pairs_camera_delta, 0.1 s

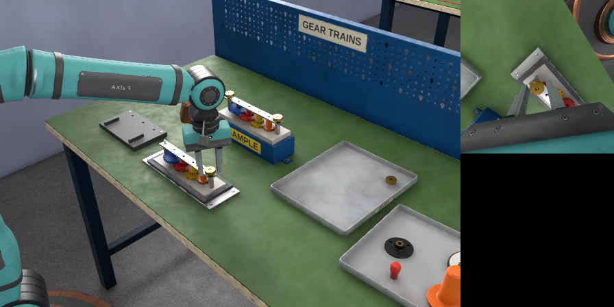R -51 37 1289, 5 83 56, -97 16 -15, 35. Camera 834, -5 -83 -56

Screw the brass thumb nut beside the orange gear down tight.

position x=+1 y=+0 z=+0 rotation rx=-1.8 ry=-33.5 rz=-22.7
